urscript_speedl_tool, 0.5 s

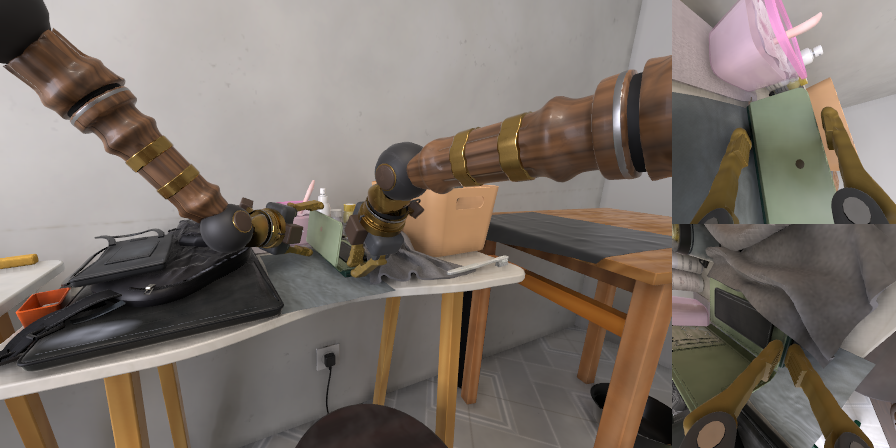R 39 181 462, -22 81 55, 30 59 -75, 5. L -56 137 565, 49 21 84, 25 -96 10, 88. Camera 204, 0 22 98, 100 1 0

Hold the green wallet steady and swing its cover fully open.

speedl(in_tool([0.000, 0.000, 0.000, 0.00, 0.00, 0.00]), a=5) # right
rq_move(237) # right
speedl(in_tool([-0.011, -0.007, -0.029, 0.54, 0.01, 0.41]), a=5) # left
rq_move(32) # left
